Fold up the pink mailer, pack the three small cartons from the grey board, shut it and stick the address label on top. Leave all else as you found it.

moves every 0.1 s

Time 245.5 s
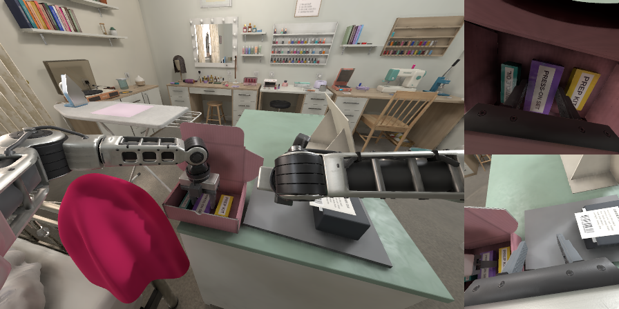C534 R533578329515574565597500477060e595530280 L476611338500600500598500478054e411541311 E516534

hold
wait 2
L501499503500500500494
L501498506
L502499508
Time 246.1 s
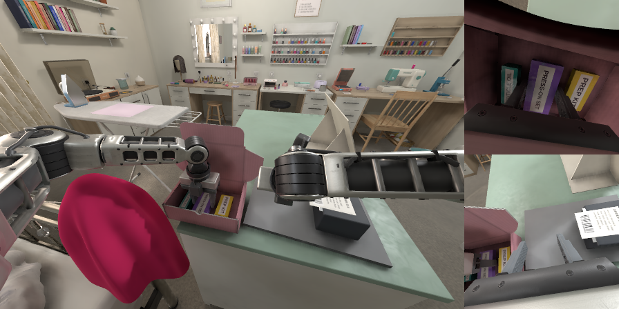C534 R533578329515574565597500477060e595530280 L476610339500600500598500478054e411541312 E516534

L502501508500500500510
L501502505500500500507
hold
hold
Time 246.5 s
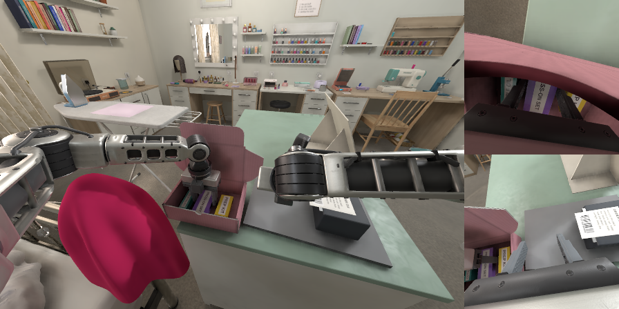C534 R533578329515574565597500477060e595530280 L477611341500600500598500478061e413541312 E516534

L500500500
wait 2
R503496502500495501500 L500477500
R506493504501489501500 L500454500
R508491505502487501500 L501443500
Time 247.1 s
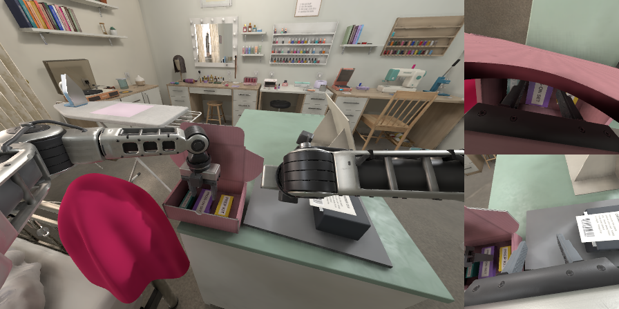C534 R534576329510574567599501485060e599529277 L477601341500600500598500478061e412538312 E516534

R507492505502486501500 L499448500500501500500e497477498
R507492505502486501500 L491466503503506496500
R506493505501486501500 L484484507506511493500
R503495510501485501500 L479493508507513491500
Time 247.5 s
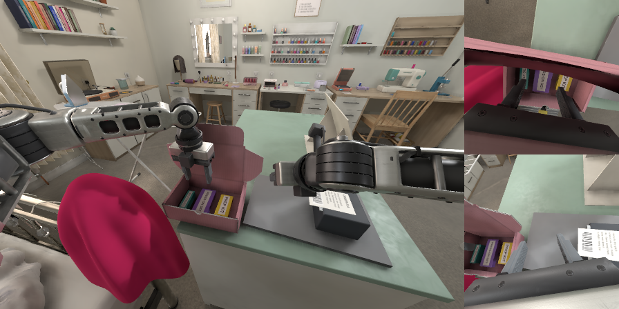C534 R537573332495572569600502506060e607529270 L474585343506600505595496470061e406532308 E516534

R501498516502483501500e514500486 L479494509507513491500
R500500518503481501500 L480494509507513491500
R499500518502481501500 L480494508508513491500
R499501517502481501500 L479494508508513491500
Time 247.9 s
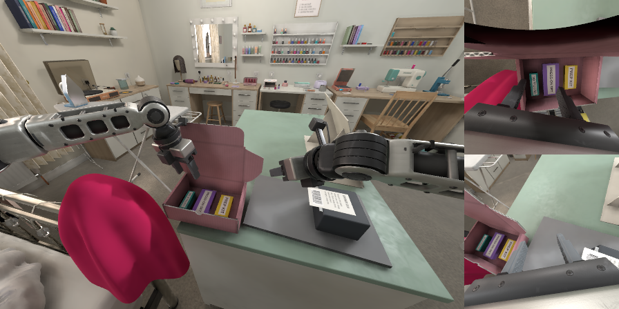C534 R537573339475570567595503532060e612530265 L465583346521597513586488451061e394534298 E516534

R499500517502481501500 L480493508507514491500
R500500517502481501500 L480493507507514491500
R500500517502481501500 L480492507507513491500
R499500516503481501500 L480493507507513491500
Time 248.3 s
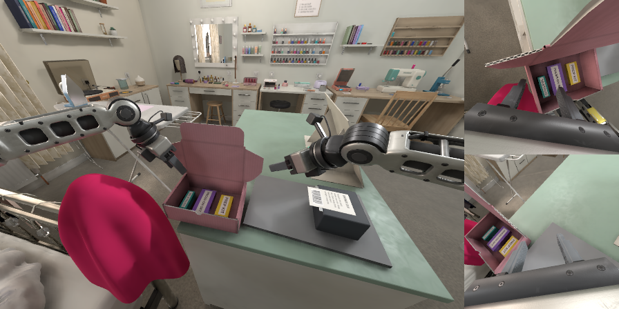C534 R536573346456568559582503557060e613531264 L456580349537591517573483433061e386535288 E516534

R499499516503481501500 L480492508507513491500
R500500516502481501500 L480492508508513491500
R500500516502481501500 L480492507508514491500
R500500515503481501500 L480492506507514491500
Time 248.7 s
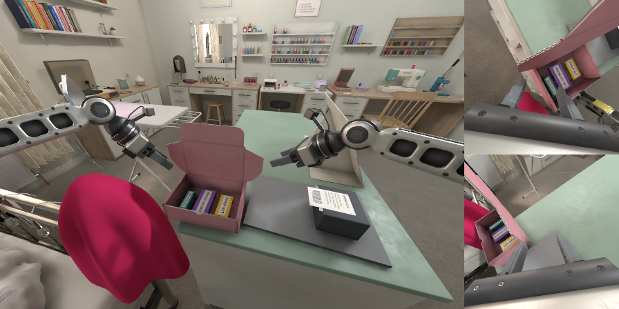C534 R536573353440565547563503577060e610537268 L447576353552583518555483419061e382535281 E516534

R499499515503481501500 L479493506507513491500
R500500515503481501500 L479493506508513491500
R500500514503482501500 L479492506508514491500
R500500509502488501500 L480492506508514492500
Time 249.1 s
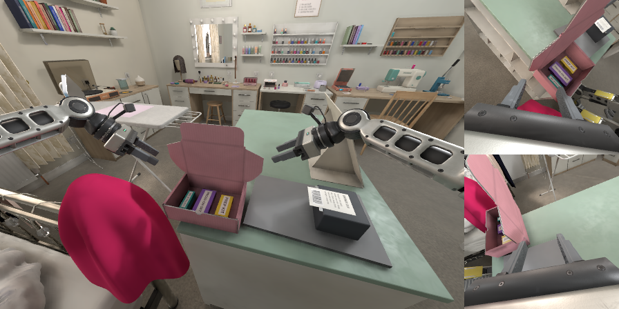C534 R536572359428562531539500592060e601543275 L438573355566573515536486408061e380536278 E516534

L482492507507513492500
L494496510507512492500
L506500514507512492500
L512502516506512492500
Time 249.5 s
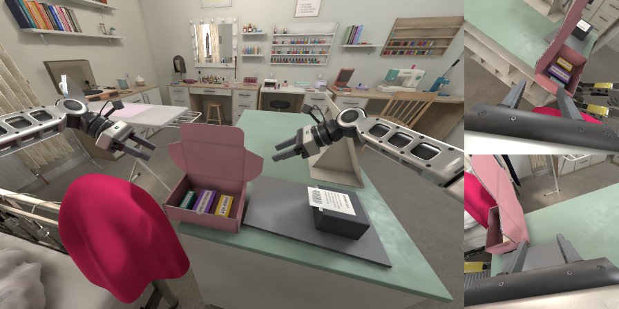C534 R536572360426562528536500593060e599544276 L435571360577563509517493402061e383537283 E516534

L512502517506511492500
L512502517507511492500e517503524
L510502515506510493500e518502523
L506501510504506496500e512502514
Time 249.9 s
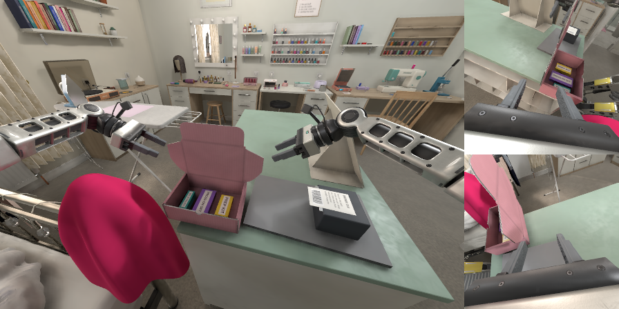C534 R536572360427562528536500593060e599544276 L440572366585553501500502400061e390539294 E516534

Le504503504
Re501497499 L500500500
hold
hold
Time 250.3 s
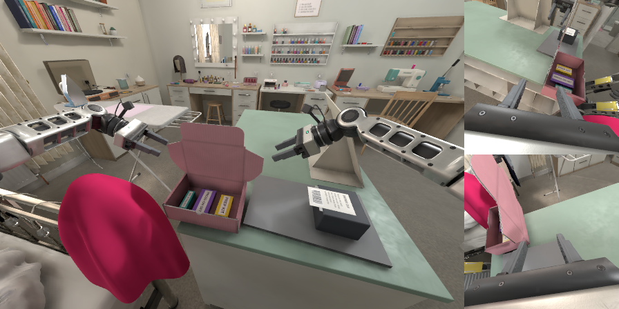C534 R536572360427562529536500593060e600543276 L441572367585552500498503400061e392539295 E516534

L521501494498506501479
L543501489497511501500
L554500487497514501500
L549500488497513501500
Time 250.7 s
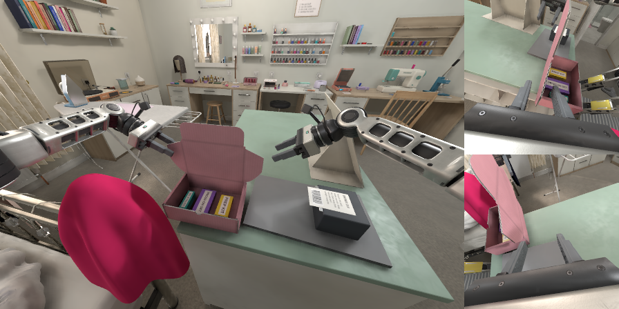C534 R536572360427562528536500593060e599543276 L455572364584553487485500401040e396540300 E516534

L530500492498508500500
hold
hold
L499499500500500500460
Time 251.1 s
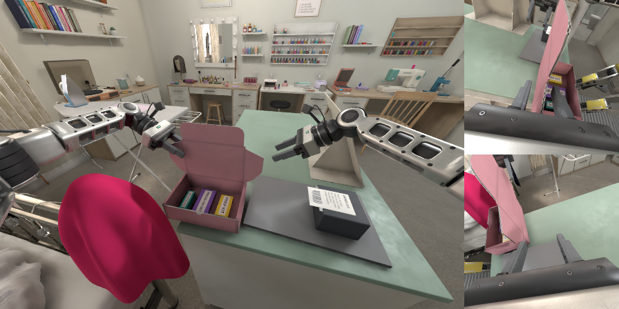C534 R536572360427562528536500593060e600543276 L463572362582553480478498402040e399541303 E516534

hold
hold
hold
L500500500
hold
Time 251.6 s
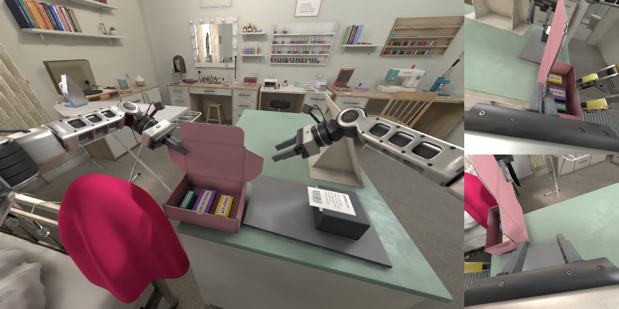C534 R536572360427562528536500593060e599543276 L463572362582553480478498402002e399541303 E516534

hold
L500500499501500500500
R498500500 L500500498502500499500
R487500501500496500500
R475500502500492500500
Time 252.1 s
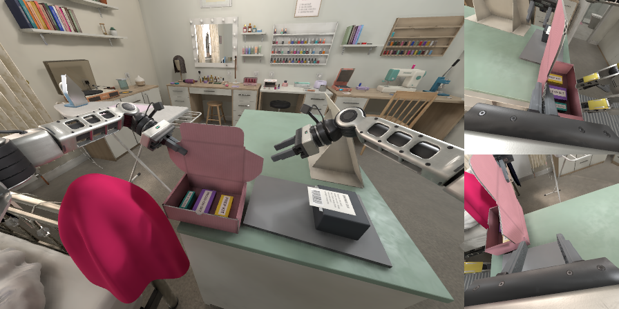C534 R534572361426562527534500594060e598543278 L463572361583553481478500402002e398541302 E516534

R469500504500490500500 L500500500500500500500
R470500502500491500500
R479500491500495500500
R488500480500498500500e514499492
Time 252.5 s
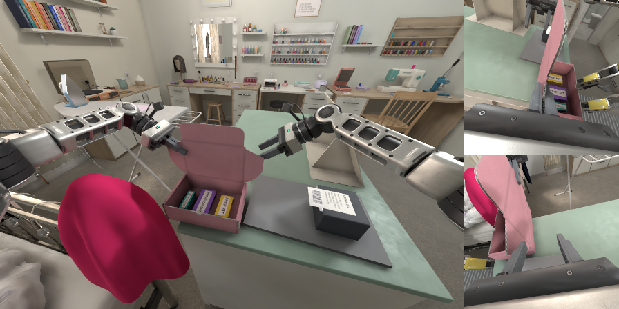C534 R522572360423562518522500598060e590544282 L463572361583553481478500402002e398541302 E516534

R490500476
R484500478
R477500483
R474500488
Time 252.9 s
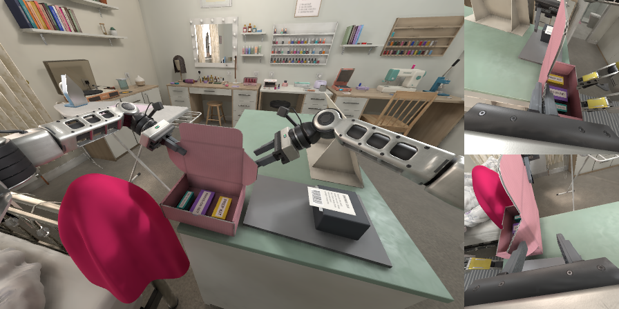C534 R517572351423562517522500598060e595543279 L462572361582553481477500403002e398541302 E516534

R471500494
R471500500
R474500506
R480500510500501500470
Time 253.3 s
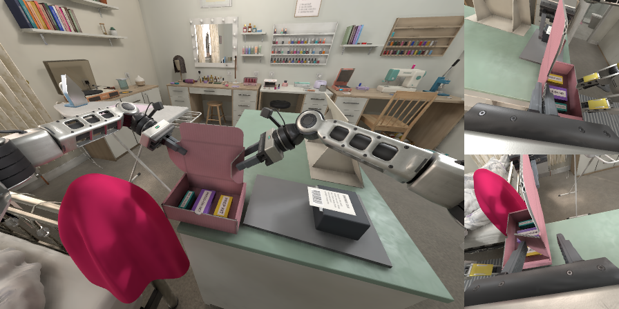C534 R506572350423562517521500598060e590543282 L462572361583553482478500402002e398541302 E516534

R486501508e486496508
R491502505500501500460
R495503503500500500470
hold
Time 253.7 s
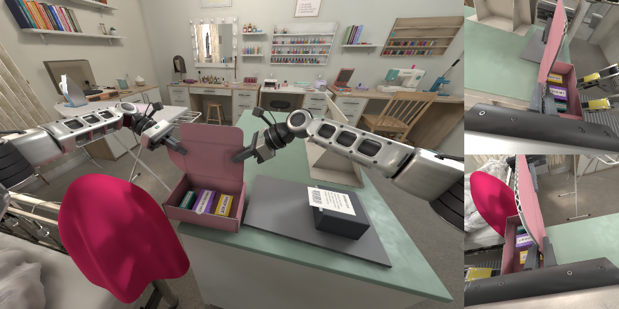C534 R502573352423562517521500598008e586542285 L462572362583553482479500402002e398541302 E516534

R497503503
R497504503
hold
hold
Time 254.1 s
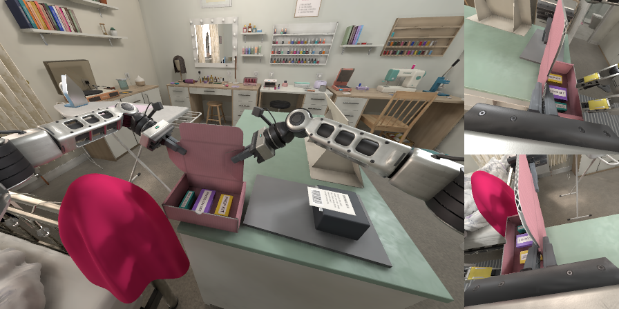C534 R501573352423562516520500598007e585543285 L462572362583553482479500402002e398541302 E516534

L503500499500501500526
hold
hold
R500504501500501500500
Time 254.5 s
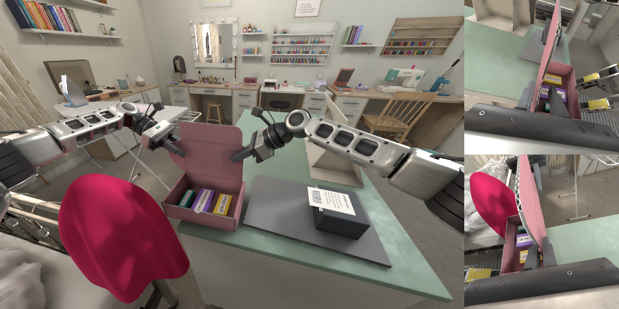C534 R501573353423562517521500598007e585543285 L463572361583553482478500402028e398541302 E516534

L491500502500498501494
L476500505500495503500
L464500507500493504500
L461501508501493504500e490493491
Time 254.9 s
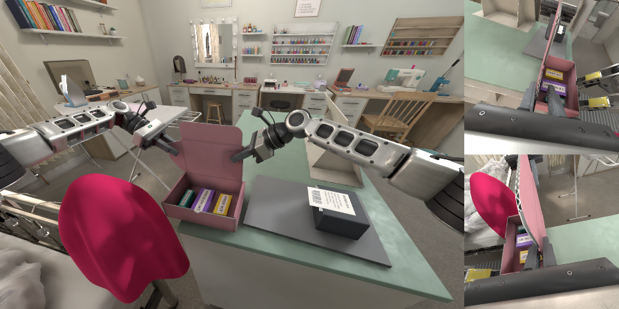C534 R501573353423561517521500598007e585543285 L454572363582556486484500401022e395540300 E516534

L461501508501493505500
L462500507500493505500
L473500513500493504491
L493500524500494502500
